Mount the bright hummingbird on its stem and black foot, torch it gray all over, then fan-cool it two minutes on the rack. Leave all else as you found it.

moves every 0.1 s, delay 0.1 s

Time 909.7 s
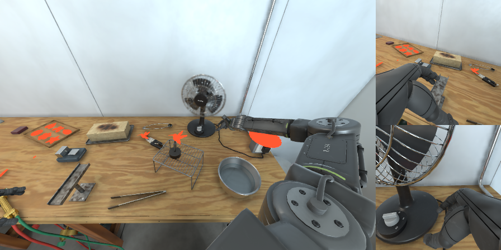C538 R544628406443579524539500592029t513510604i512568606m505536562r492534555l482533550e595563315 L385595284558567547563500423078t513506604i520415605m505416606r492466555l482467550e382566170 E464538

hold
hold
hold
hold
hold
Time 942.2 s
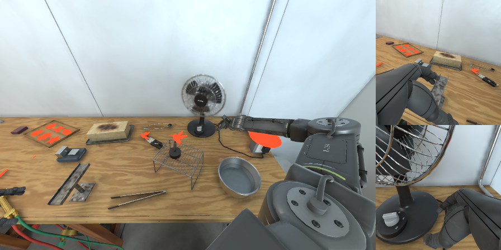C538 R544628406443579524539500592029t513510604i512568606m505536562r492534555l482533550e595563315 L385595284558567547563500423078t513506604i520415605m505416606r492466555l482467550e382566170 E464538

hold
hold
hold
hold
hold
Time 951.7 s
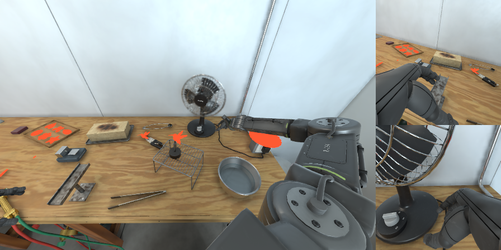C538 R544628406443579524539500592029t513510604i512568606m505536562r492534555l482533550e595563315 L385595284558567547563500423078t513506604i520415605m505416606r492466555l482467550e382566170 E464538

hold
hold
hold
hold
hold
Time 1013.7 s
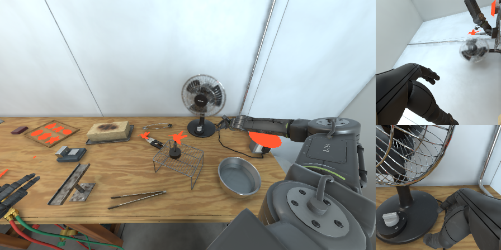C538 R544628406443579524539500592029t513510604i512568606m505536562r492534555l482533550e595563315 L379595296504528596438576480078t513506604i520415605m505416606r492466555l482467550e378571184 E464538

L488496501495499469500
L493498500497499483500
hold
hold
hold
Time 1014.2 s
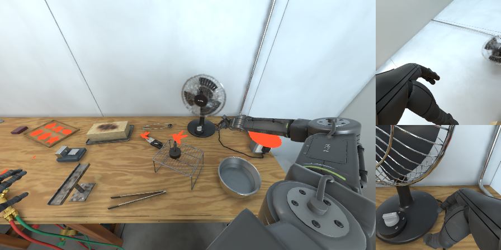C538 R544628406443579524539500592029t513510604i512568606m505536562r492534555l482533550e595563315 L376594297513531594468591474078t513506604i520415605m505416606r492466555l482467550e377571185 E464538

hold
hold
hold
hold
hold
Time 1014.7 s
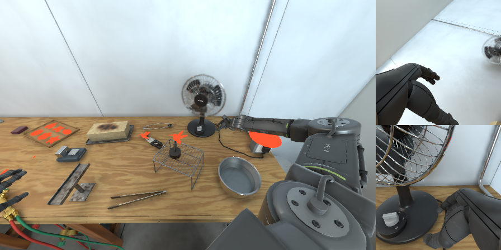C538 R544628406443579524539500592029t513510604i512568606m505536562r492534555l482533550e595563315 L376594297513531594468591474078t513506604i520415605m505416606r492466555l482467550e377571185 E464538

hold
hold
hold
hold
hold
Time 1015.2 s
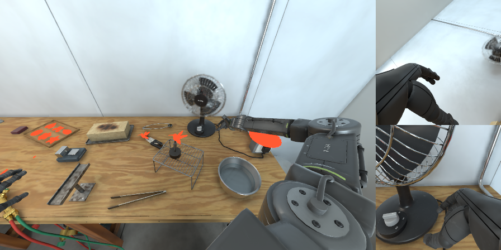C538 R544628406443579524539500592029t513510604i512568606m505536562r492534555l482533550e595563315 L376594297513531594468591474078t513506604i520415605m505416606r492466555l482467550e377571185 E464538

hold
hold
hold
hold
hold
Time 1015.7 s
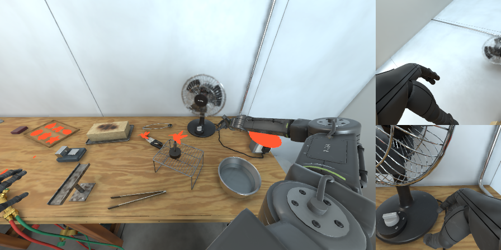C538 R544628406443579524539500592029t513510604i512568606m505536562r492534555l482533550e595563315 L376594297513531594468591474078t513506604i520415605m505416606r492466555l482467550e377571185 E464538

hold
hold
hold
hold
hold
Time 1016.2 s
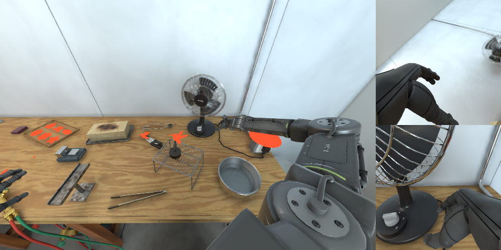C538 R544628406443579524539500592029t513510604i512568606m505536562r492534555l482533550e595563315 L376594297513531594468591474078t513506604i520415605m505416606r492466555l482467550e377571185 E464538

hold
hold
hold
hold
hold
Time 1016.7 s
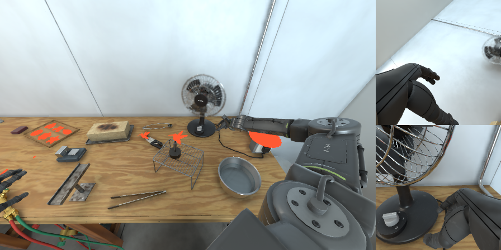C538 R544628406443579524539500592029t513510604i512568606m505536562r492534555l482533550e595563315 L376594297513531594468591474078t513506604i520415605m505416606r492466555l482467550e377571185 E464538

hold
hold
hold
hold
hold
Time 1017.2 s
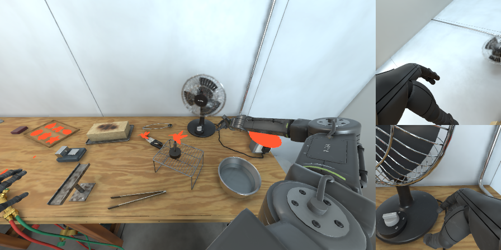C538 R544628406443579524539500592029t513510604i512568606m505536562r492534555l482533550e595563315 L376594297513531594468591474078t513506604i520415605m505416606r492466555l482467550e377571185 E464538

hold
hold
hold
hold
hold
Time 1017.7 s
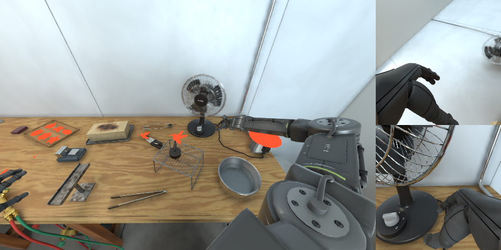C538 R544628406443579524539500592029t513510604i512568606m505536562r492534555l482533550e595563315 L376594297513531594468591474078t513506604i520415605m505416606r492466555l482467550e377571185 E464538

hold
hold
hold
hold
hold
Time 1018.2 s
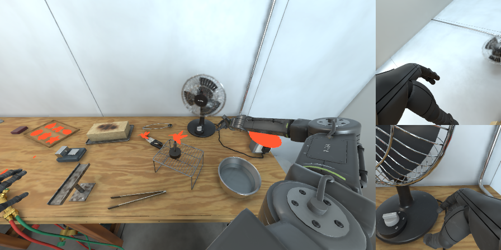C538 R544628406443579524539500592029t513510604i512568606m505536562r492534555l482533550e595563315 L376594297513531594468591474078t513506604i520415605m505416606r492466555l482467550e377571185 E464538

hold
hold
hold
hold
hold
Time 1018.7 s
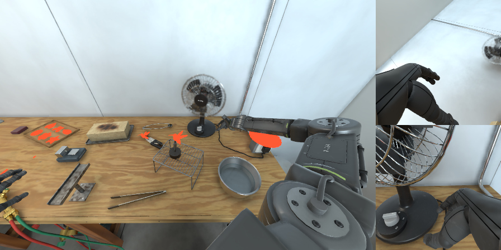C538 R544628406443579524539500592029t513510604i512568606m505536562r492534555l482533550e595563315 L376594297513531594468591474078t513506604i520415605m505416606r492466555l482467550e377571185 E464538

hold
hold
hold
hold
hold
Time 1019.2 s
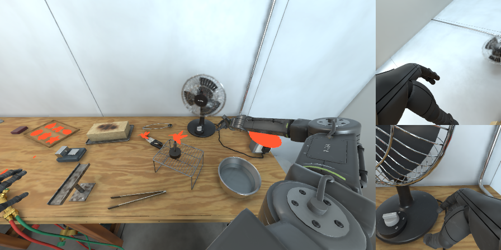C538 R544628406443579524539500592029t513510604i512568606m505536562r492534555l482533550e595563315 L376594297513531594468591474078t513506604i520415605m505416606r492466555l482467550e377571185 E464538

hold
hold
hold
hold
hold
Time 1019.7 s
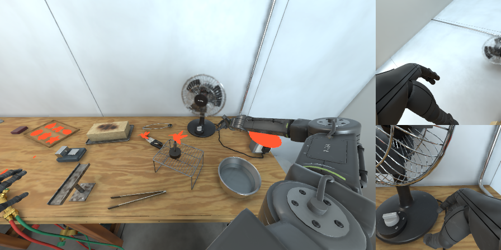C538 R544628406443579524539500592029t513510604i512568606m505536562r492534555l482533550e595563315 L376594297513531594468591474078t513506604i520415605m505416606r492466555l482467550e377571185 E464538

hold
hold
hold
hold
hold
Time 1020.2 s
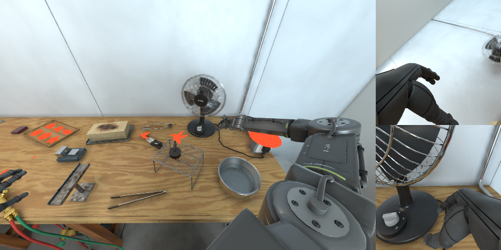C538 R544628406443579524539500592029t513510604i512568606m505536562r492534555l482533550e595563315 L376594297513531594468591474078t513506604i520415605m505416606r492466555l482467550e377571185 E464538

hold
hold
hold
hold
hold
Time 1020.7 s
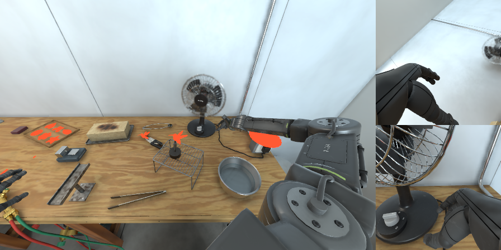C538 R544628406443579524539500592029t513510604i512568606m505536562r492534555l482533550e595563315 L376594297513531594468591474078t513506604i520415605m505416606r492466555l482467550e377571185 E464538

hold
hold
hold
hold
hold
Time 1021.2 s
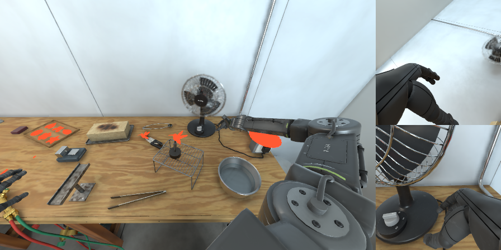C538 R544628406443579524539500592029t513510604i512568606m505536562r492534555l482533550e595563315 L376594297513531594468591474078t513506604i520415605m505416606r492466555l482467550e377571185 E464538

hold
hold
hold
hold
hold
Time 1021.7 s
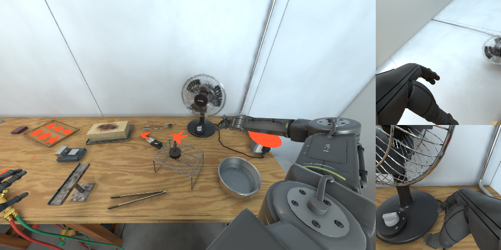C538 R544628406443579524539500592029t513510604i512568606m505536562r492534555l482533550e595563315 L376594297513531594468591474078t513506604i520415605m505416606r492466555l482467550e377571185 E464538

hold
hold
hold
hold
hold
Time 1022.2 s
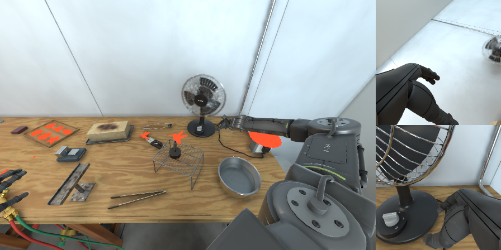C538 R544628406443579524539500592029t513510604i512568606m505536562r492534555l482533550e595563315 L376594297513531594468591474078t513506604i520415605m505416606r492466555l482467550e377571185 E464538

hold
hold
hold
hold
hold
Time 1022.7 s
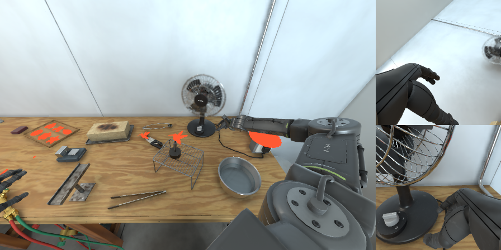C538 R544628406443579524539500592029t513510604i512568606m505536562r492534555l482533550e595563315 L376594297513531594468591474078t513506604i520415605m505416606r492466555l482467550e377571185 E464538

hold
hold
hold
hold
hold
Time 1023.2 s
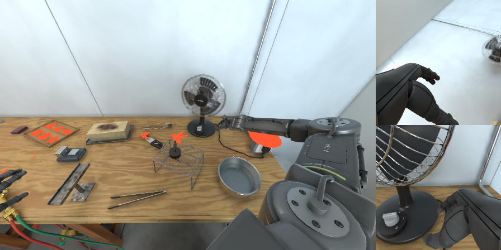C538 R544628406443579524539500592029t513510604i512568606m505536562r492534555l482533550e595563315 L376594297513531594468591474078t513506604i520415605m505416606r492466555l482467550e377571185 E464538

hold
hold
hold
hold
R493503502
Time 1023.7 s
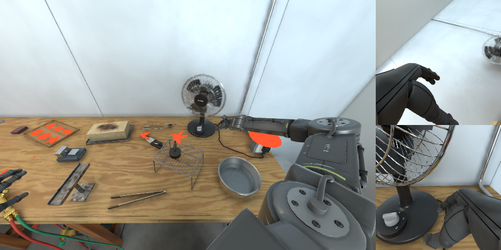C538 R544628406443579524539500592029t513510604i512568606m505536562r492534555l482533550e595563315 L376594297513531594468591474078t513506604i520415605m505416606r492466555l482467550e377571185 E464538

R484508506
R470515512
R460520516500502500500
R456521516500507500500e464510531
R457518512500514500500e463510529
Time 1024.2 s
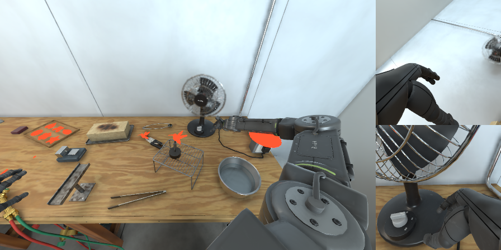C538 R533634410444579525541500591029t513510604i512568606m505536562r492534555l482533550e587566323 L376594297513532594468591474078t513506604i520415605m505416606r492466555l482467550e377571185 E464538

R463513509500519500500 L501499498
R468509506500522500500 L501499498
R473507505501523500500
R477506504501524499500
R481504504501524500500
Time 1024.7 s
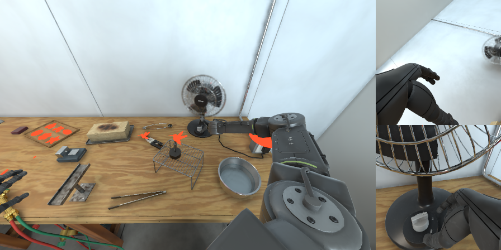C538 R522638414451579537561500579029t513510604i512568606m505536562r492534555l482533550e577569330 L376594296513531594468591474078t513506604i520415605m505416606r492466555l482467550e378571185 E464538

R485504504500524500500
R488502505500524500500
R489502504500523500500e464506514
R491502503500523499500
R493501502500524499500
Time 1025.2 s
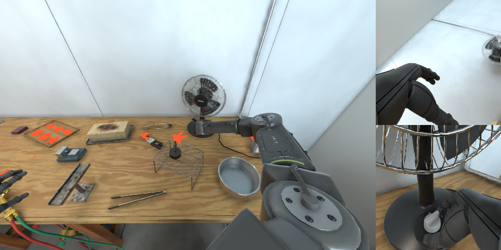C538 R517640416465579551583500556029t513510604i512568606m505536562r492534555l482533550e565573335 L376594296513531594468591474078t513506604i520415605m505416606r492466555l482467550e378571185 E464538

R495501501500524500500
R497501500500524500500
R498501499500524500500
R498501498500523500500
R498501498500520500500
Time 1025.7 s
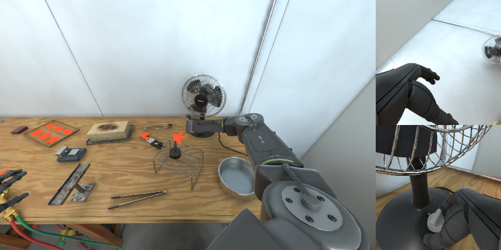C538 R516640417483579559596500528029t513510604i512568606m505536562r492534555l482533550e553576338 L376594296513531594468591474078t513506604i520415605m505416606r492466555l482467550e378571185 E464538

R499501498500516500500
R499500498500510500500
hold
hold
hold
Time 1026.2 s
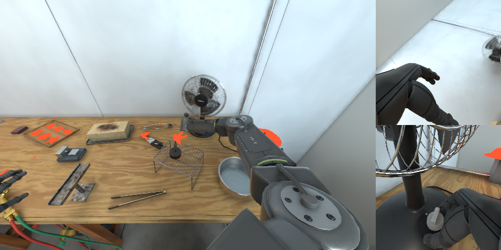C538 R516641417493579561599500511029t513510604i512568606m505536562r492534555l482533550e545578339 L376594296513531594468591474078t513506604i520415605m505416606r492466555l482467550e378571185 E464538

hold
Rt500504500i500497499
Rt500505500i500495499
Rt500505500i500495500
Rt500504500i500496500
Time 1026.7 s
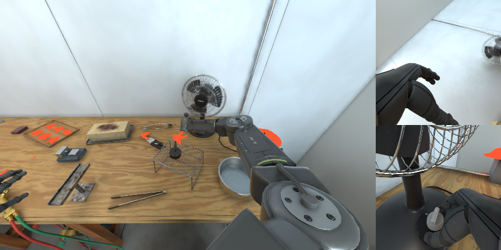C538 R516641417493579561599500511024t513514604i512564605m505536562r492534555l482533550e545578339 L376594296513531594468591474078t513506604i520415605m505416606r492466555l482467550e378571185 E464538

Rt500504500i500501500
Rt500504500i500501500
Rt500504500
Rt500504500
Rt500504500
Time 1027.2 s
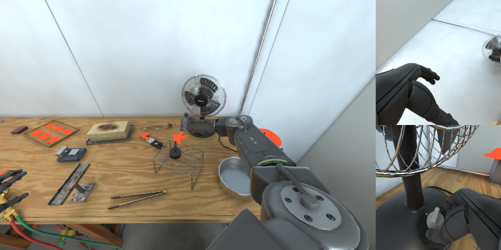C538 R516641417493579561599500511018t513520604i512565605m505536562r492534555l482533550e545578339 L376594296513531594468591474078t513506604i520415605m505416606r492466555l482467550e378571185 E464538

Rt500504500
Rt500504500
Rt500500499i501498500
Rt501512496i502486497m500500499r500500499
Rt502524491i503474493m500500497r500500497l501500498
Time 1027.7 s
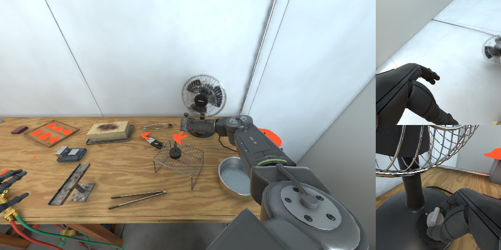C538 R516641417493579561599500511015t513523604i513564605m505536562r492534555l482533550e545578339 L376594296513531594468591474078t513506604i520415605m505416606r492466555l482467550e378571185 E464538

Rt503530487i504469489
Ri504471489m500500497
Rt503530487i504470489m500500497r500500498l501500498
Ri505471489r500500498
Rm500500497r500500498l500500498
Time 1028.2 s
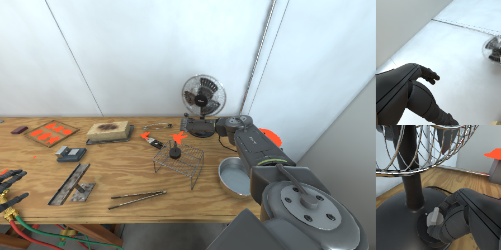C538 R516641416493579561599500511011t513525604i518561605m505537557r492534552l483533547e545578339 L376594296513531594468591474078t513506604i520415605m505416606r492466555l482467550e378571185 E464538

hold
Rt504530486i502470488m500500498r500500498l500500498
hold
Rm500501498r500501498l500501499
Rt504528488i501472490l500501499
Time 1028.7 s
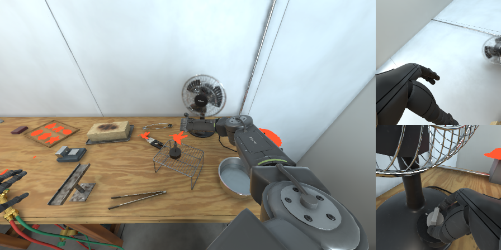C538 R516641417493579561599500511011t513525604i516561605m505537554r492534549l482533544e545578339 L376594296513531594468591474078t513506604i520415605m505416606r492466555l482467550e378571185 E464538

R501499500500497500500t505529487i501470488
R502499500500491500500r500501499l500501499
R503499500500486500500
R503500498500483500500t505530486e521493499
R503500498500482500500t505531486i505472490r499501499l500501500
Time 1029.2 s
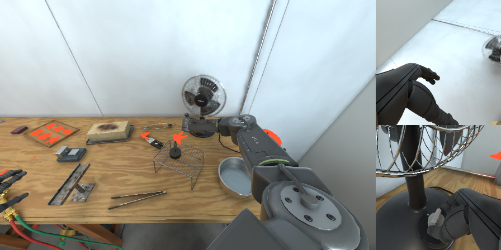C538 R516640417487579560598500522012t514524604i512560605m505537553r492535548l482535543e549577339 L376594296513531594468591474078t513506604i520415605m505416606r492466555l482467550e378571185 E464538

R502500498500481500500
R502500499500481500500
R502500499500481501500
R502500499500481501500
R503500499500481501500
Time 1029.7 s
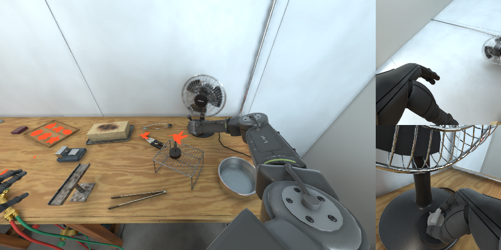C538 R516641417474579556590499543012t514524604i513560605m505537553r491536547l481535543e556575338 L376594296513531594468591474078t513506604i520415605m505416606r492466555l482467550e378571185 E464538

R503500500500481501500
R503500500499481500500
R502500500499481500500
R502500501500481500500
R502500501500481501500
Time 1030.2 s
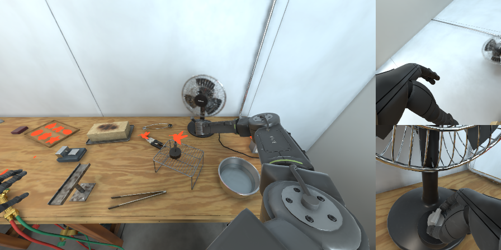C538 R516641417461579547577499564012t514524604i513560605m505537553r491536547l481535543e564573336 L376594296513531594468591474078t513506604i520415605m505416606r492466555l482467550e378571185 E464538

R502500501500481501500
R503500501500481501500e512494496
R502500501500481500500
R502500502500481500500
R502500502499481500500
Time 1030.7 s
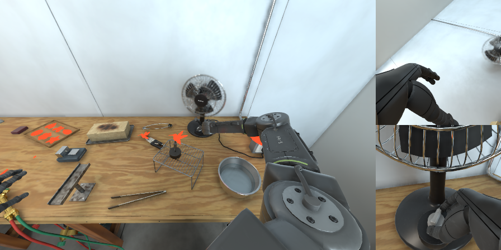C538 R516640417451579537559499581012t514524604i513560605m505537553r491536547l481535543e570571334 L376594297513531594468591474078t513506604i520415605m505416606r492466555l482467550e378571185 E464538

R502500502499482501500
R502500502499482501500
R501500502500486501500
R501500501500491500500
R501500501
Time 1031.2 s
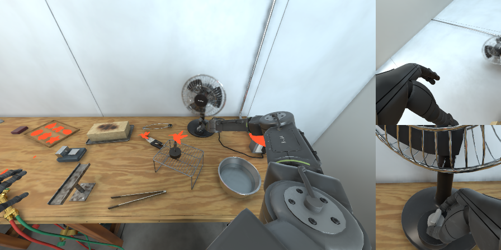C538 R516640417443579524539500592012t514524604i513559605m505537553r491536547l481535543e572570333 L376594297513531594468591474078t513506604i520415605m505416606r492466555l482467550e378571186 E464538

hold
hold
hold
hold
hold
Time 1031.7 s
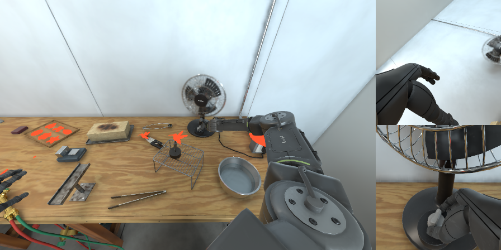C538 R516640417443579523537500593013t513523604i513559605m505537553r491536547l481535543e572570333 L376594297513531594468591474078t513506604i520415605m505416606r492466555l482467550e378571186 E464538

hold
hold
hold
hold
hold
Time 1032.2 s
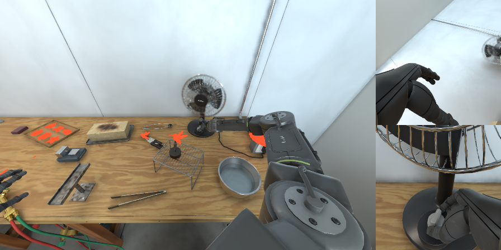C538 R516640417443579523536500593013t513523604i513559605m505537553r491536547l481535543e572570333 L376594297513531594468591474078t513506604i520415605m505416606r492466555l482467550e378571185 E464538

hold
hold
hold
hold
hold
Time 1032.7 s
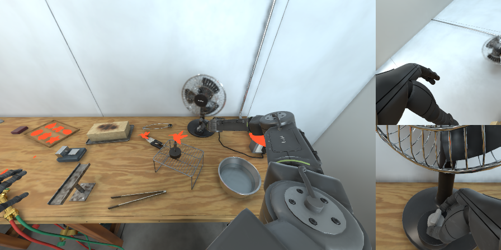C538 R516640417443579523536500593013t513523604i513559605m505537553r491536547l481535543e572570333 L376594297513531594468591474078t513506604i520415605m505416606r492466555l482467550e378571185 E464538

Rt504532485
hold
hold
hold
hold
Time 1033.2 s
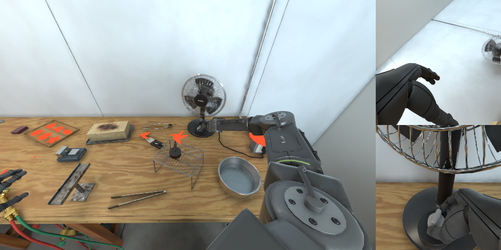C538 R516640417443579523536500593013t513523604i513559605m505537553r491536547l481535543e572570333 L376594297513531594468591474078t513506604i520415605m505416606r492466555l482467550e378571185 E464538

hold
hold
hold
hold
R501500501500498500500
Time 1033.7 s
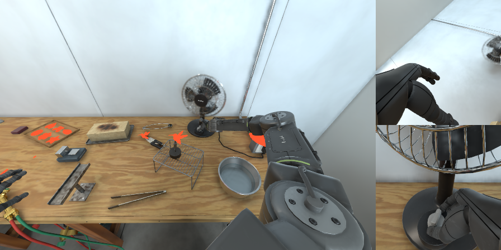C538 R516640417443579523536500593013t513523604i513559605m505537553r491536547l481535543e572570333 L376594297513531594468591474078t513506604i520415605m505416606r492466555l482467550e378571185 E464538

R501500501500495500500
R501500501500493500500
R501500501500493500500
R501500501500495500500
hold
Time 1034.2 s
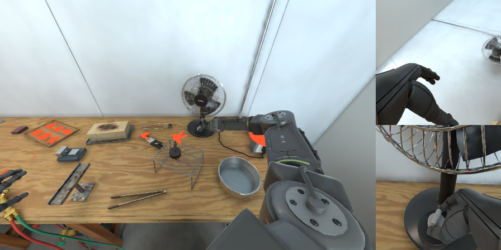C538 R516640417442579519530500595013t513523604i513559605m505537553r491536547l481535543e572569333 L376594297513531594468591474078t513506604i520415605m505416606r492466555l482467550e378571185 E464538

hold
hold
hold
hold
R501500500500500500500
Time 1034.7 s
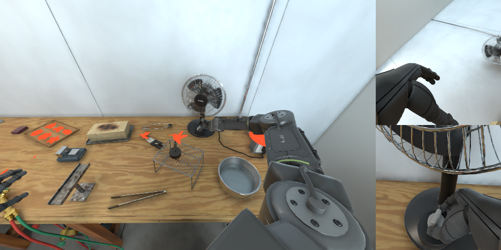C538 R516640417441579518528499596013t513523604i513559605m505537553r491536547l481535543e572569333 L376594297513531594468591474078t513506604i520415605m505416606r492466555l482467550e378571185 E464538

hold
hold
hold
hold
Rt502517495i502486497
